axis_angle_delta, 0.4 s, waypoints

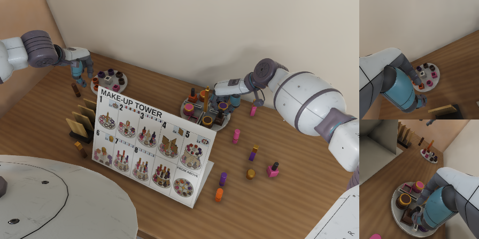R 799 -35 99, -1 6 -100, 3 100 6, 9, tips 21 39 153, 23 81 154, 9 55 80. L 661 462 198, -1 0 -100, -99 -17 1, 14, tips 21 -34 153, 23 -82 155, 8 -54 93. Base. Camera 134 -163 923, 54 25 -80, 40 -91 -1

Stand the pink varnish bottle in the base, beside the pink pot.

right position: -5.7 -4.4 4.0; rotation: -0.03 0.03 -1.00 12.3; gripper: 1.7; thumb: 0.0 -0.6 0.0; index: -0.1 0.5 0.0; middle: 0.0 -0.1 1.2
left position: 0.0 0.0 0.0; gripper: 1.4; thumb: 0.0 0.0 0.0; index: 0.0 0.0 0.0; middle: 0.0 0.0 0.0
base: 0.0 0.0 0.0
